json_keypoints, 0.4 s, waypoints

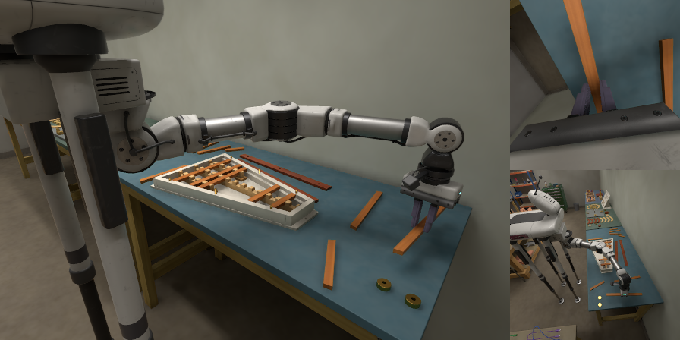R 684 -506 70, 0 0 -100, 9 100 0, 18. Base. Camera -29 -609 468, 68 62 -39, 67 -74 -1
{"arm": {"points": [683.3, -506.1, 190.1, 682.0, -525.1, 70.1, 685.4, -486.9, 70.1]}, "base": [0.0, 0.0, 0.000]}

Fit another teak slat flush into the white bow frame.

{"arm": {"points": [669.7, -408.4, 228.4, 670.0, -418.7, 108.4, 671.6, -398.4, 108.4]}, "base": [-0.1, 0.1, 0.000]}
